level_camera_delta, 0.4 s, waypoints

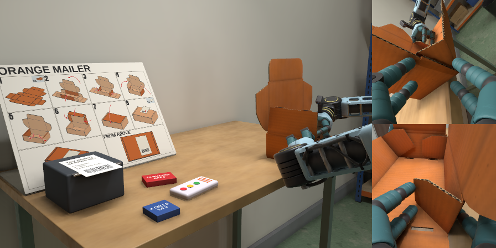R 375 246 1024, -64 30 -70, -74 -4 67, 48, tips 18 -32 131, 19 32 131, -19 31 131, -19 -32 131. L 302 231 789, 45 15 88, 41 84 -35, 48, tips 19 32 131, 19 -32 131, -19 -32 131, -19 32 131. Base. Camera 1057, 0 19 98, 100 1 0

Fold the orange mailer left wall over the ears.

R501507499502499500486t500501500i500490499m500500500r500503501 L508482516496472503501t500501501i500500501m500499501r500500500 B500500500
